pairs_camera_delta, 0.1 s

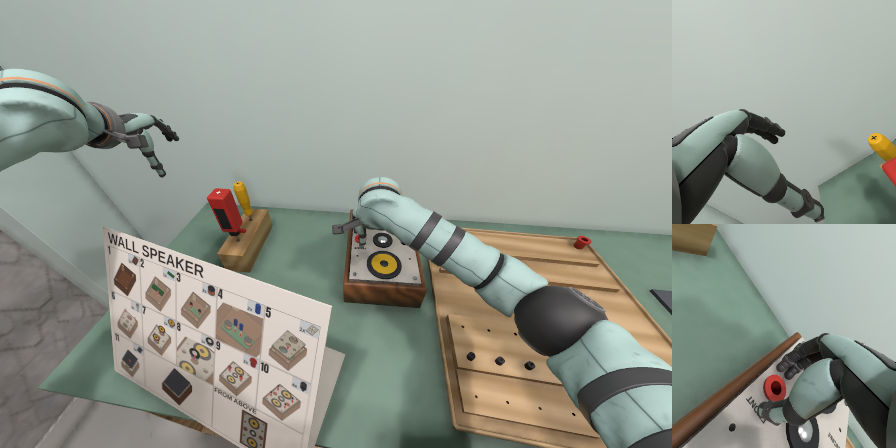R 61 32 603, 4 74 67, -11 -66 74, 40, tips 13 13 105, 18 65 105, 3 66 106. L -351 -146 490, 1 44 90, 6 90 -44, 81, tips 13 8 104, 18 -86 105, 3 -87 105. Base. Head 9 29. Camera 524, -3 -74 -67

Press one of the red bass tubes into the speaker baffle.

R: position x=+0 y=-1 z=+0 grip=+2 thumb thumb_x=+0 thumb_y=-1 thumb_z=+0 index index_x=+0 index_y=+1 index_z=+0 middle middle_x=+0 middle_y=+0 middle_z=-1 | L: position x=+0 y=+0 z=+0 thumb thumb_x=+0 thumb_y=+0 thumb_z=+0 index index_x=+0 index_y=+0 index_z=+0 middle middle_x=+0 middle_y=+1 middle_z=+0 | base forward=+0 left=+0 turn_left=+0.0
